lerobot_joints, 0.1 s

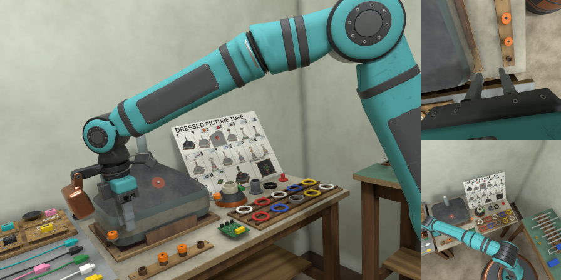R joints -51 17 95 -2 70 -48, 532 568 108, 1 -4 -100, -98 -17 0, 36. Camera -206 680 433, 88 -43 -20, -45 -89 -10
{"j1.pos": -50.9, "j2.pos": 16.6, "j3.pos": 94.6, "j4.pos": -1.9, "j5.pos": 70.1, "j6.pos": -48.5, "grip.pos": 33}

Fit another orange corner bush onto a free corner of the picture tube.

{"j1.pos": -51.6, "j2.pos": 13.1, "j3.pos": 102.6, "j4.pos": -3.4, "j5.pos": 67.4, "j6.pos": -43.2, "grip.pos": 33}
